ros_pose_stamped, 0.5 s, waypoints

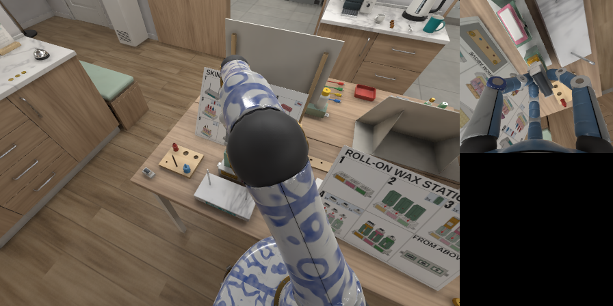R 416 349 188, -6 -3 -100, -54 84 0, 17, tips 0 -14 143, 23 14 147, -9 0 142. Base. Camera 7 181 732, 53 24 -81, 41 -91 0
pose: {position: {x: 0.4157, y: 0.3486, z: 0.1884}, orientation: {x: 0.279, y: -0.960, z: 0.008, w: 0.034}}
gripper: {position: 0.0171}
thumb: {thumb_x: 0.0000, thumb_y: -0.0136, thumb_z: 0.1433}
index: {index_x: 0.0232, index_y: 0.0138, index_z: 0.1468}
middle: {middle_x: -0.0089, middle_y: -0.0003, middle_z: 0.1419}
base: {forward: 0.0000, left: 0.0000, turn_left: 0.000}

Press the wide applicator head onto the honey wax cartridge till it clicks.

pose: {position: {x: 0.4165, y: 0.3492, z: 0.1850}, orientation: {x: 0.279, y: -0.960, z: 0.005, w: 0.032}}
gripper: {position: 0.0023}
thumb: {thumb_x: 0.0000, thumb_y: -0.0068, thumb_z: 0.1395}
index: {index_x: 0.0029, index_y: 0.0000, index_z: 0.1366}
middle: {middle_x: 0.0018, middle_y: 0.0003, middle_z: 0.1365}
base: {forward: 0.0000, left: -0.0002, turn_left: 0.000}
